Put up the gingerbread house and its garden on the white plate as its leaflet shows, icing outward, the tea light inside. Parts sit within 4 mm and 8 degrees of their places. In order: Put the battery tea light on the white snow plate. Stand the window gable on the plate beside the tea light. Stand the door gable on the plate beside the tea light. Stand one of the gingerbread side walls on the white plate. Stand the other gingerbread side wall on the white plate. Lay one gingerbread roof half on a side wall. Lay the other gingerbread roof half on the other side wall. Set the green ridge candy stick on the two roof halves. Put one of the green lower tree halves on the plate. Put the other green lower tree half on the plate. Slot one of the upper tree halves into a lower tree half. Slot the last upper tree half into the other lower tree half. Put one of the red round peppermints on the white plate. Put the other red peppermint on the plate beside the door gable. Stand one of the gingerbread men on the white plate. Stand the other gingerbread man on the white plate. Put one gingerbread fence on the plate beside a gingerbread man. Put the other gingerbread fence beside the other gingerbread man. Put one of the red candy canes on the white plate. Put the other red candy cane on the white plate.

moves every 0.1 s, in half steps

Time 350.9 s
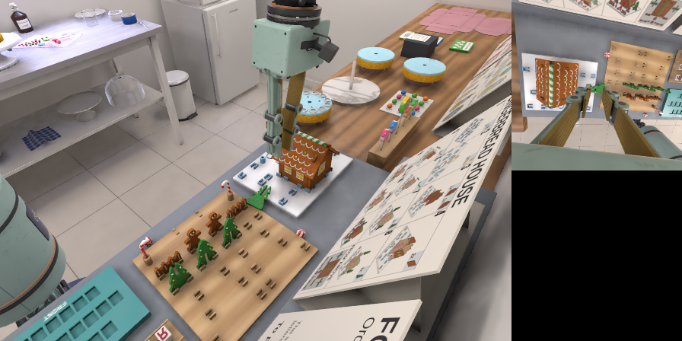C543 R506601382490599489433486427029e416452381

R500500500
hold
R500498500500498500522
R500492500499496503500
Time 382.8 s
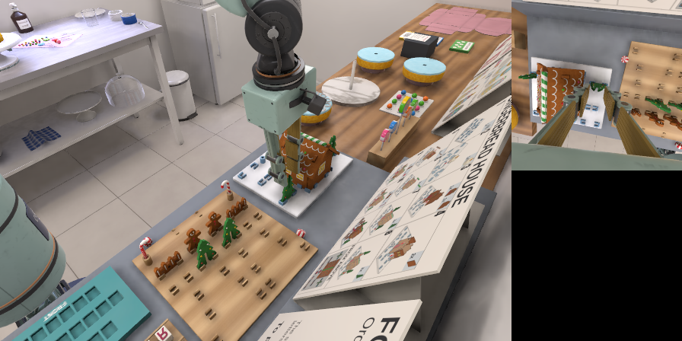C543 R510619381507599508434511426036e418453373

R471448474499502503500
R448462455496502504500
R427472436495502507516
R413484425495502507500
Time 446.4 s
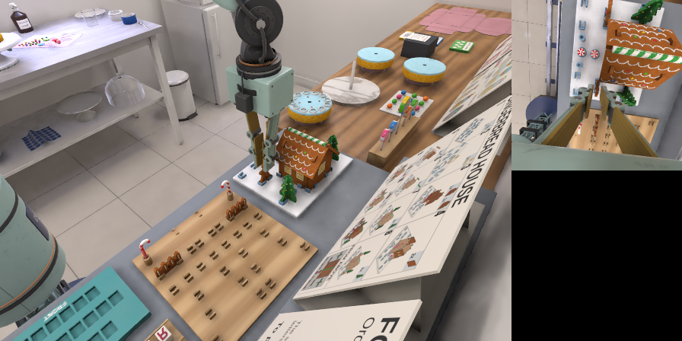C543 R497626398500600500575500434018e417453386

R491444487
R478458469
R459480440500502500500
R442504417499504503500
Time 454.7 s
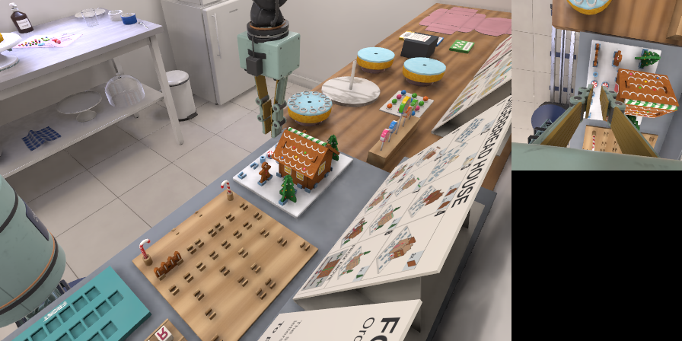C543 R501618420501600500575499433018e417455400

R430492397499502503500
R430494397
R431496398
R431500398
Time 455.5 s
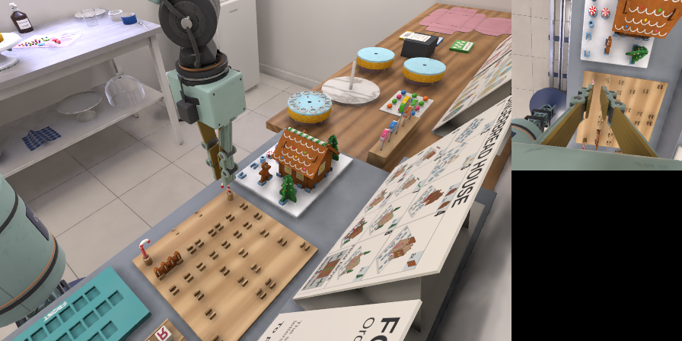C543 R474618379502600502574500432018e400440375

R431510398
R432512396
R432516397
R432520397
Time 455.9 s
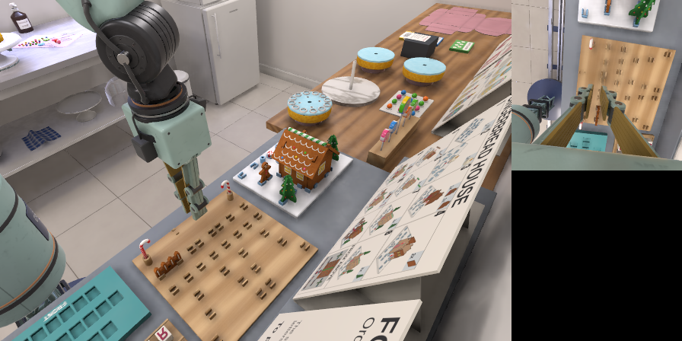C543 R457621355501600502574500432018e395436362

R434522401495502503500
R438524408
R453528430
R468528454
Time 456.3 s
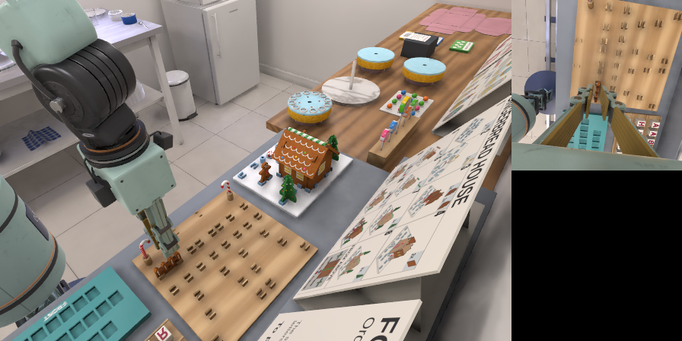C543 R446626337502600502573500432018e392436351

R486524478
R496518493
hold
R500504500
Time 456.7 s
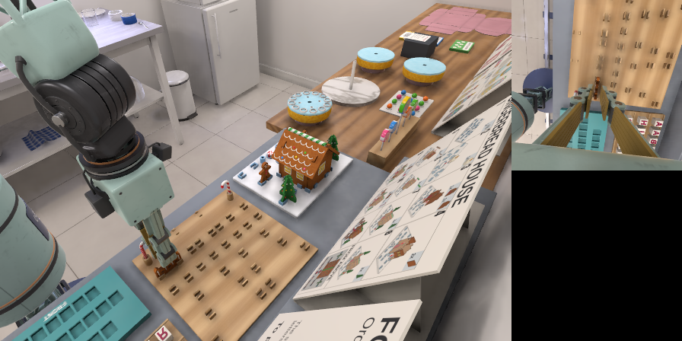C543 R445629336501600500573500432018e395438349

hold
hold
R500508500
R500516500
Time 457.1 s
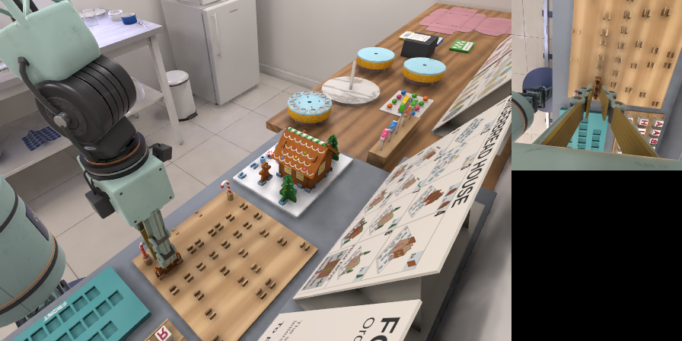C543 R445630336500600500573499432018e395439349

R500528500
R500532500
R500528500500500500500
R500520500
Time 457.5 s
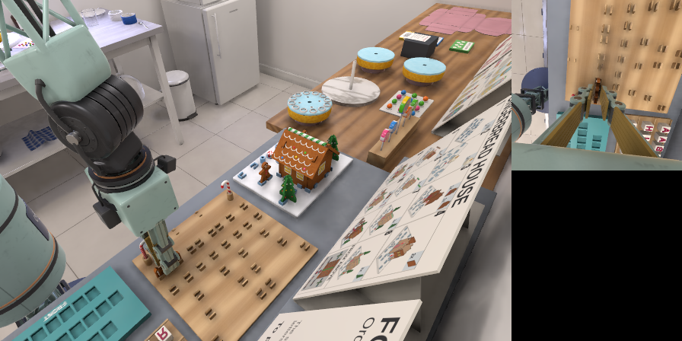C543 R445636336500600500573500432018e401442347

R500510500
hold
hold
R500498500500500500489
hold
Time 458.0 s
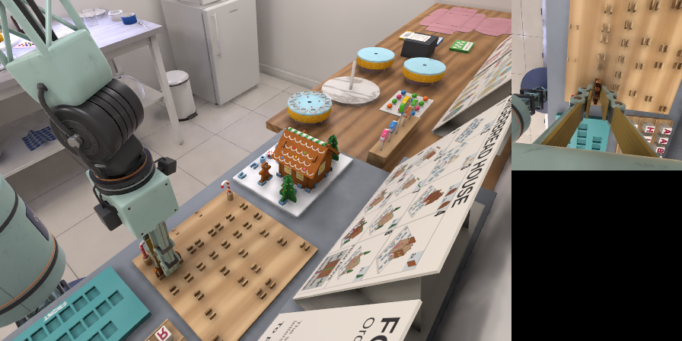C543 R445637336500600500573500432018e402443347

R500500500
hold
hold
hold
R500490500
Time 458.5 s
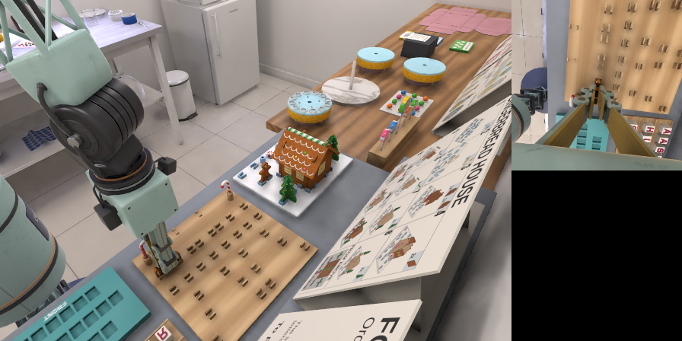C543 R445637336500600500573500432007e402443347

R500478500
R501460502
R504450507
R517442529
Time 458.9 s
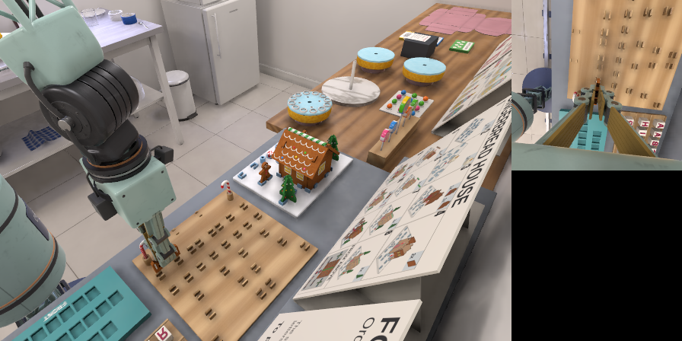C543 R445631336500600500573500432007e396438349

R532440555502500499500
R545446580
R551456593504498498500
R558468601
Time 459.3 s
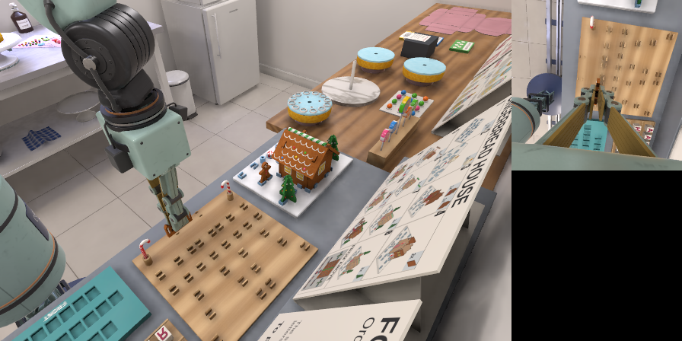C543 R453618351501600500573499432007e390434360

R559476603507498496500
R559484604
R559492604509498495500
R561498608509498495500
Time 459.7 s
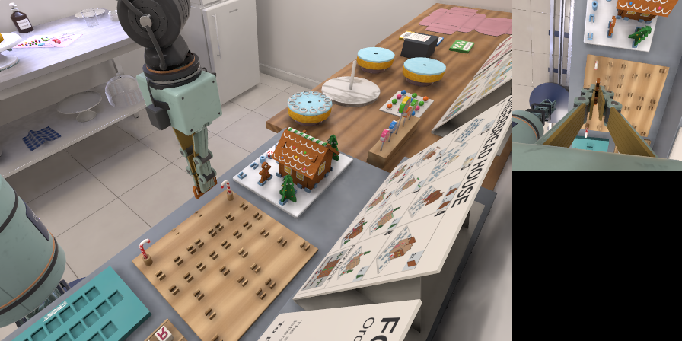C543 R464614370502600501574499432007e392435371

R560506606509500495500
R559516604509500495500
R559526603508498494500
R552542595
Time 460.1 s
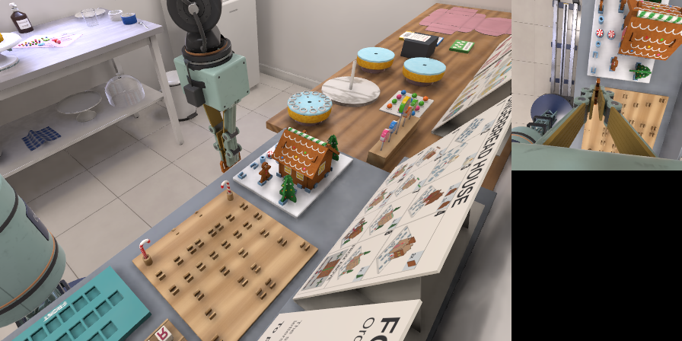C543 R476616392504600504574500433007e400440382

R547556584
R534564559507500496500
R517560534
R506544512
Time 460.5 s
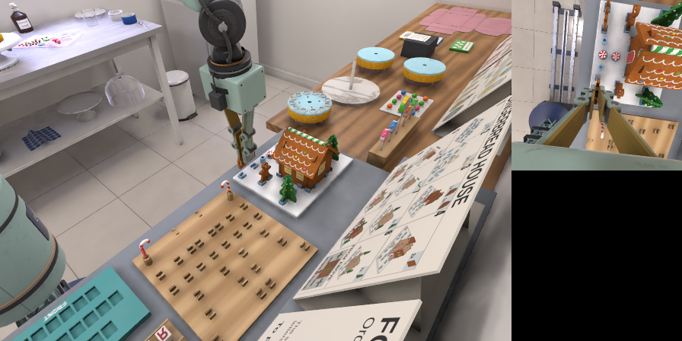C543 R485628407505600506574500433007e412449390

R502528504
R500512500
R500504500
hold
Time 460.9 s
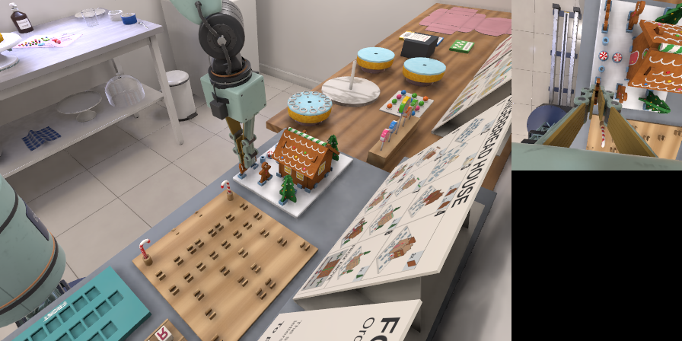C543 R485632408506600507574500433007e414451390

hold
hold
R500506500
R500510500
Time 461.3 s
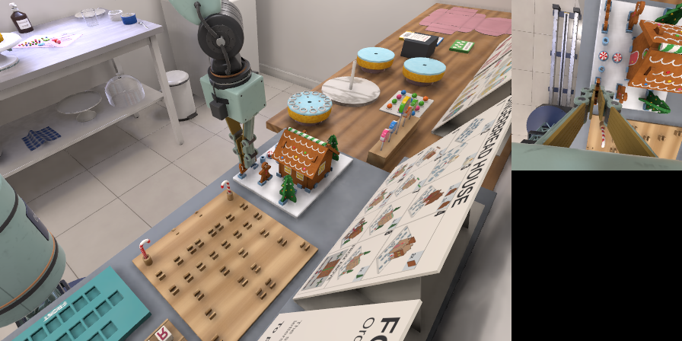C543 R485633408506600507574500433007e414451390

R500512500
R496510497
R497508499498500501500
R501506502494500505500
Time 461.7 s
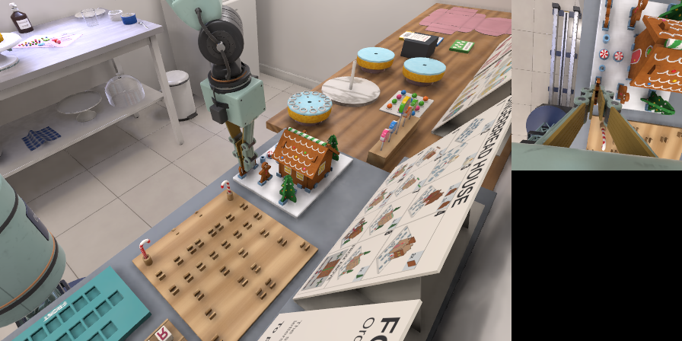C543 R485635407506600507574500433007e415452390

R504506503490500507500
R504508504489500510500
R502506504492500506500
hold
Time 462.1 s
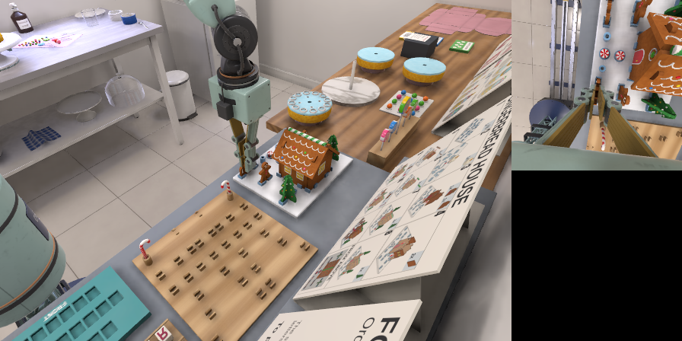C543 R485636408500600501574500433007e418455393

R500498500502500499500
hold
hold
hold
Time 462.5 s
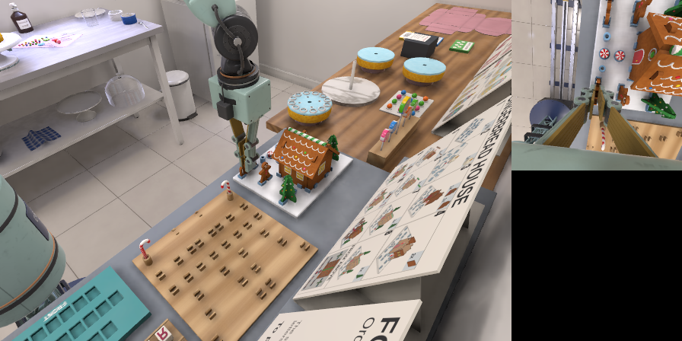C543 R485636408500600501574501433007e418455393

hold
hold
R500500500499500498511
hold
hold
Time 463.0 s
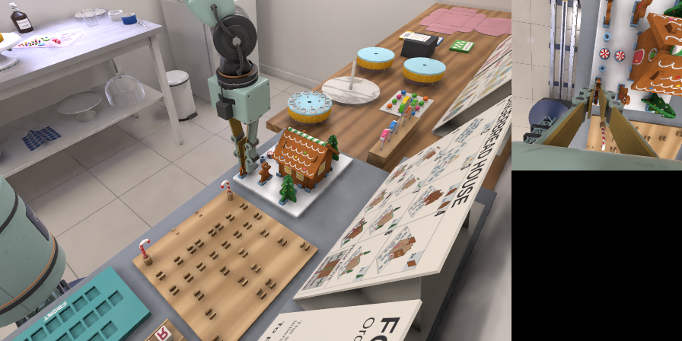C543 R485636408501600501574500433017e418455393

hold
hold
hold
R500490500
R500476500
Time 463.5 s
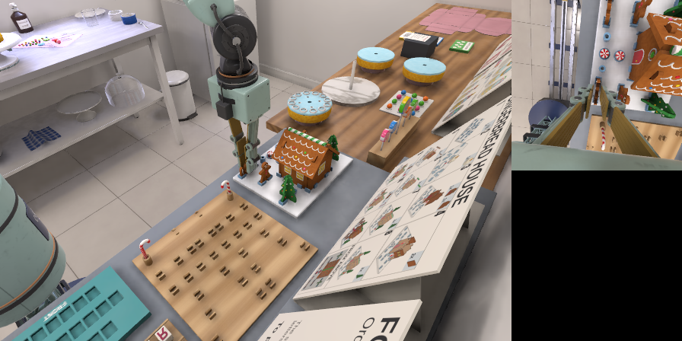C543 R485636408501600501574500433018e417454393

R500460500
R498452496
R487450482
R470454463
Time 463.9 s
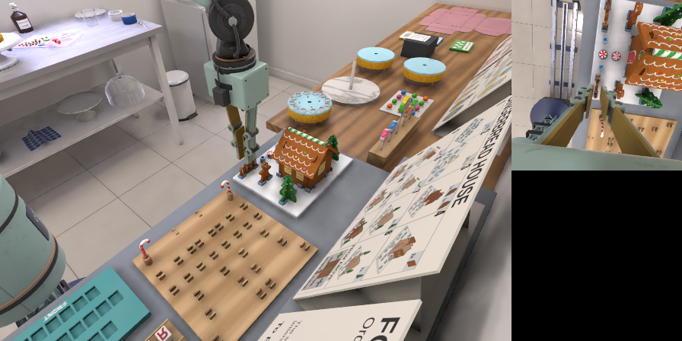C543 R485627408502600501574499433018e411449391

R451462438
R437468420
R429474408
R428478406
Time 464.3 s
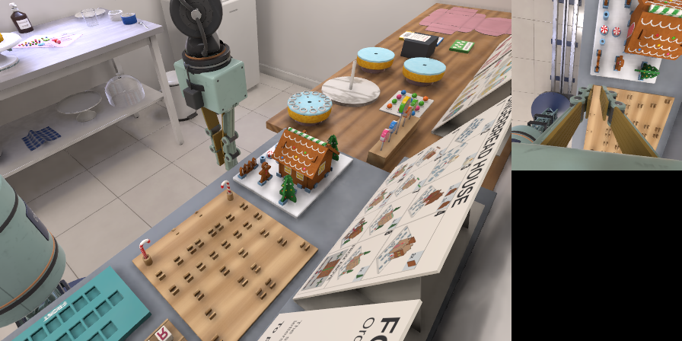C543 R472619391502600502574499433018e400440381

R428482406497502504500
R427486405
R425490406
R425492406
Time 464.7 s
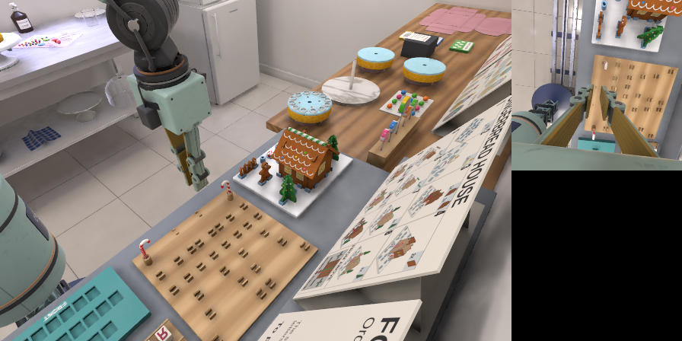C543 R457615371503600502574500433018e389433370

R425496406496502504500
R427500405
R429508408
R435512416
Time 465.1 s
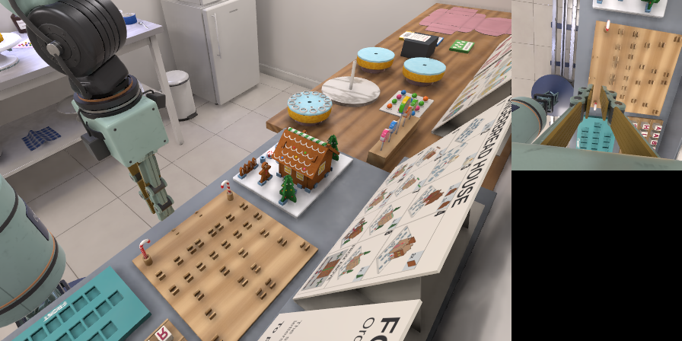C543 R442615351502600502573500432018e380429359

R453520438
R469524462
R487522482
R496516493495500503500
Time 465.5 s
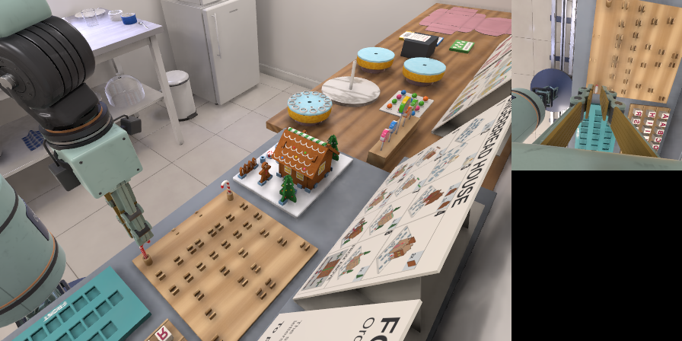C543 R434619341502600502573500432018e381430353

R500510500
hold
R500500500
hold
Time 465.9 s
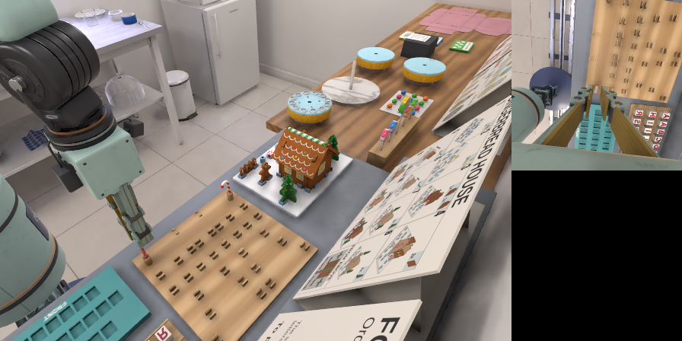C543 R434621341501600500573499432018e382431354

R500502500
R500508500
R500518500
R500532500
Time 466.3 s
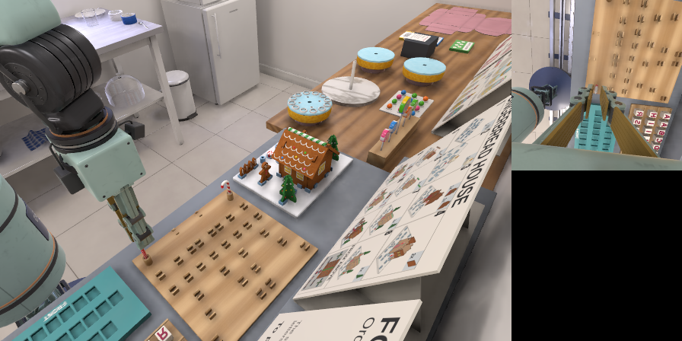C543 R434622341501600500573499432018e384431353

R500542500
R500538500
R498526501
R498510501
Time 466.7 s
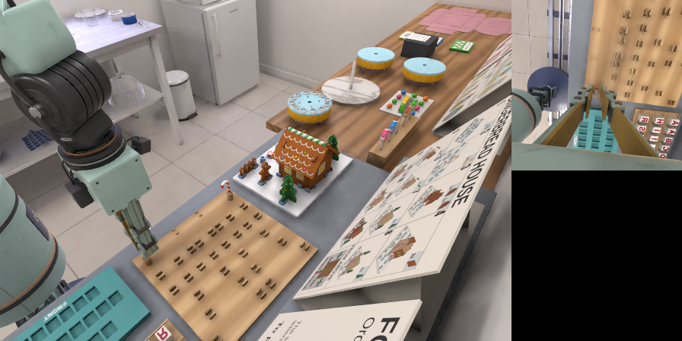C543 R434630341500600500573500432018e391436352

hold
hold
R500500500500500500489
hold
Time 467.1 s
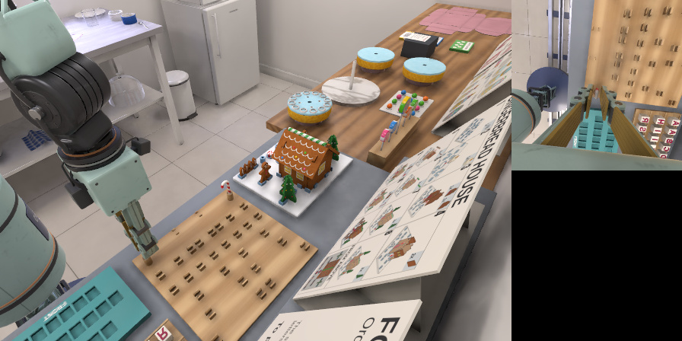C543 R434630341501600500573499432018e392436352

hold
hold
hold
hold
hold
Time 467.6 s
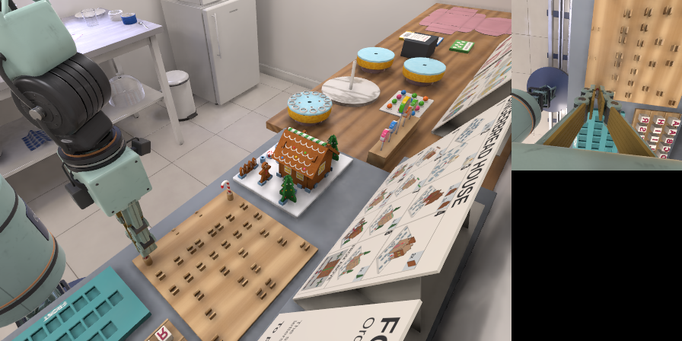C543 R434630341501600500573500432006e392436352

hold
R500488500
R500474500
R500458500
R504450503
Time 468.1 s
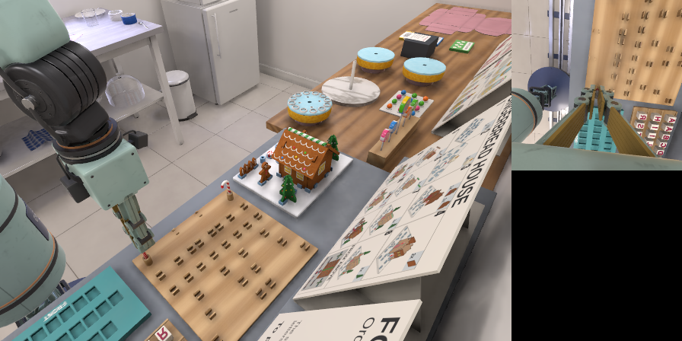C543 R434625341501600500573499432006e387433353

R518450522
R537458546
R560470570
R574476588
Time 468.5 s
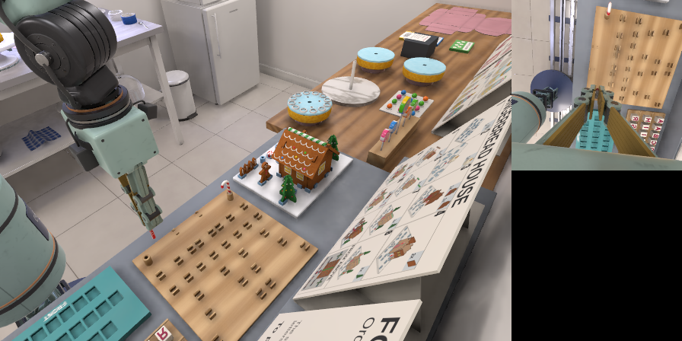C543 R439617348501600499573499432006e382430360

R581482598
R582486600
R584490599
R584492599505498497500
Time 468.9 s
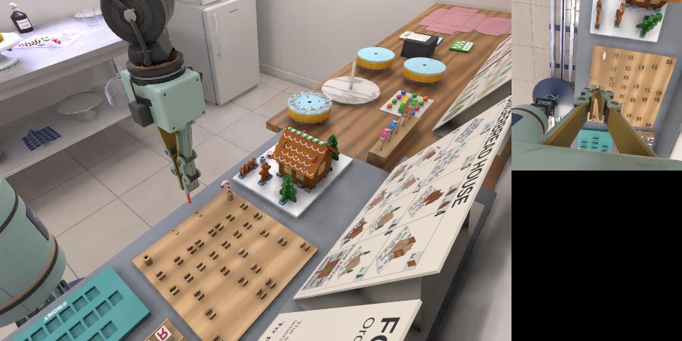C543 R458612371499600498573499432006e388433372

R582496600
R582498600
R583500602
R585502601504498496500
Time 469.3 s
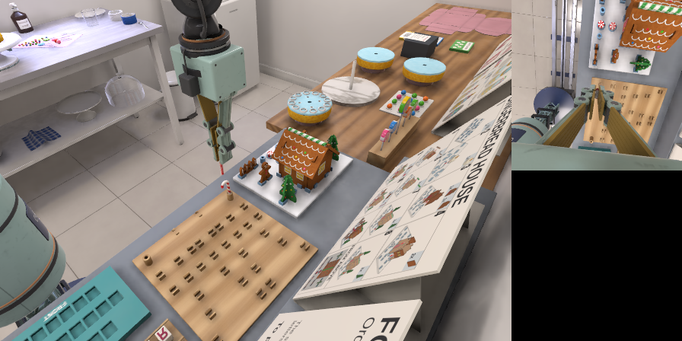C543 R475611392499600498574499432006e398439382

R584506599
R582508600
R584514599505500497500
R582518600
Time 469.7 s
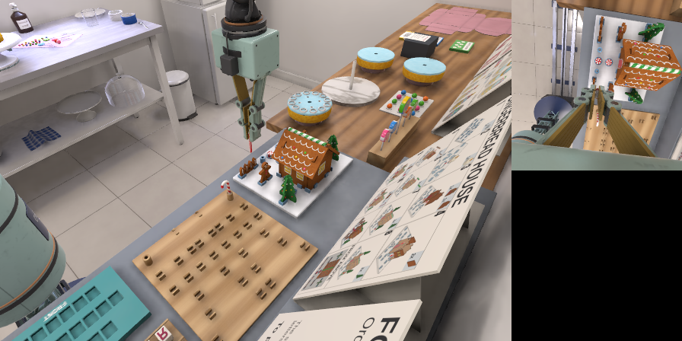C543 R492612412499600499574499433006e408447394

R580528596506498495500
R574536588
R554540562
R531542536
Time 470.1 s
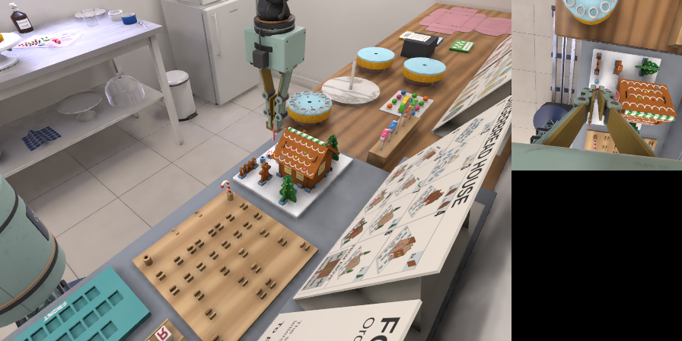C543 R507619430500600499575500434006e420459404

R513532516
R504522504
hold
hold
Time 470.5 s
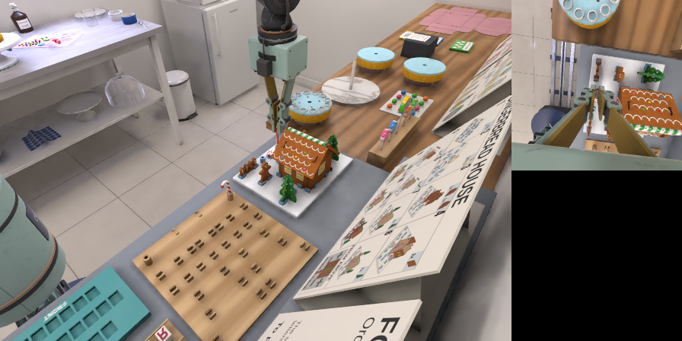C543 R508624432501600501575500434006e422462405

R500500500
hold
R500502500
R500506500
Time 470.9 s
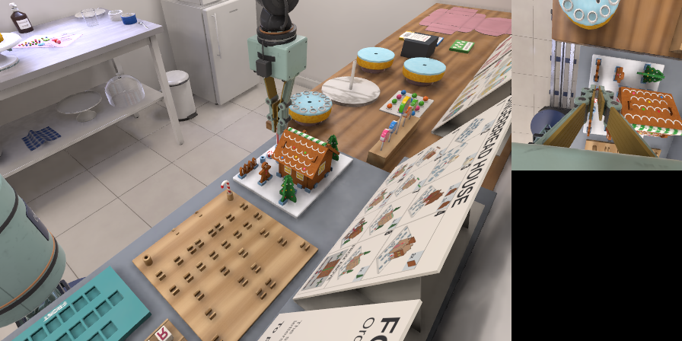C543 R508624432502600501575500434006e422461405

R502510499
R502512499
R500510500
R498510501
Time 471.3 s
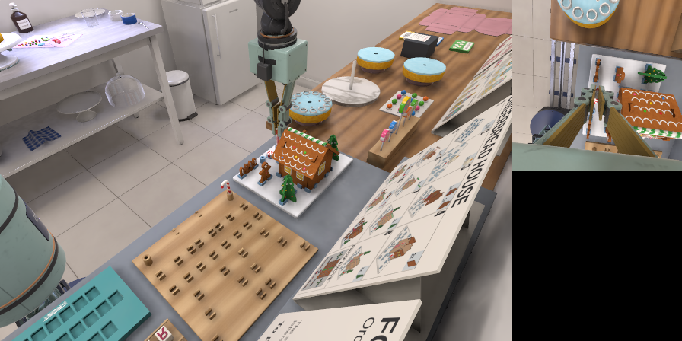C543 R508626432502600501575500434006e423462405

R500512500
R500512500
R500510500
R500510500
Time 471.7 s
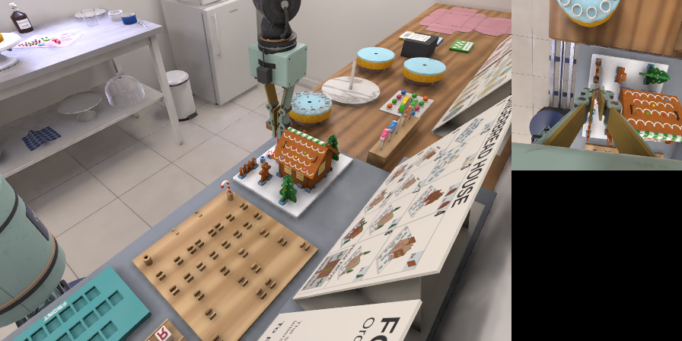C543 R508628432502600501575500434006e424464405

R500510500
R500508500
hold
hold
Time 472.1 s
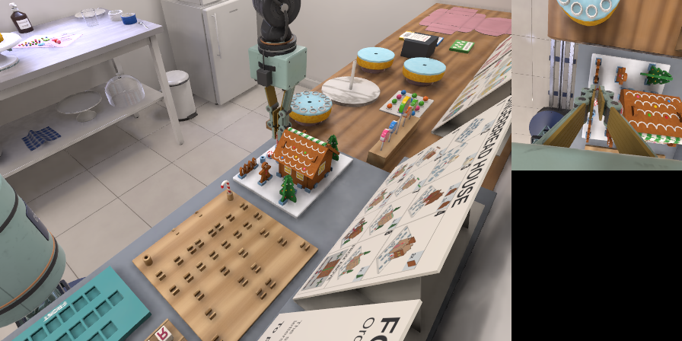C543 R508629432502600501575500434006e424464406

R500502500500500500512
hold
hold
hold
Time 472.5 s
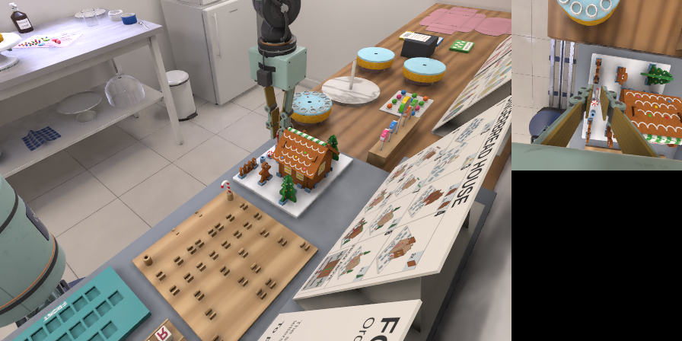C543 R508630432502600501575500434018e425464406

hold
hold
R500486500
R500470500
R500452500
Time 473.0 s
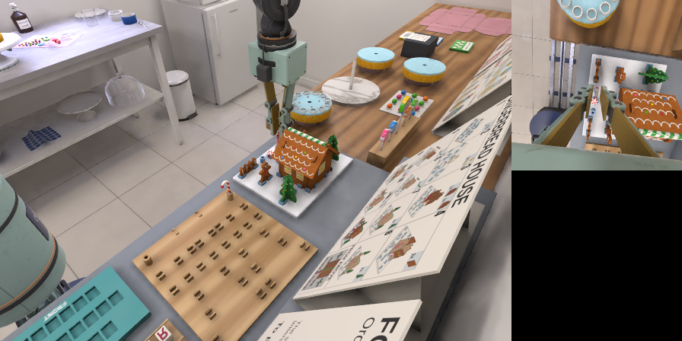C543 R508625432502600501575499434018e423463405

R496444497
R487444484
R474450466499500503500
R456464439
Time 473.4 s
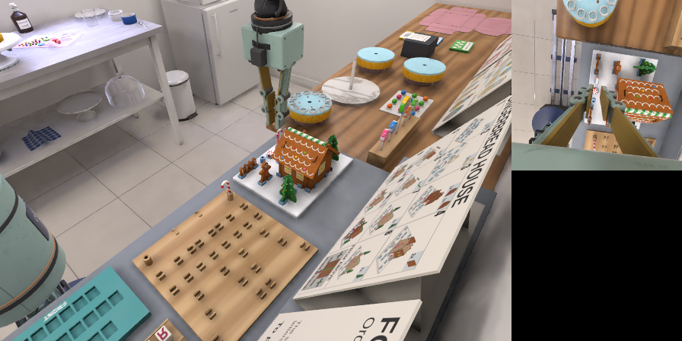C543 R505614427502600501575499434018e417456402

R439474414499502503500
R427484400
R425492397499502503500
R424500397497502504500
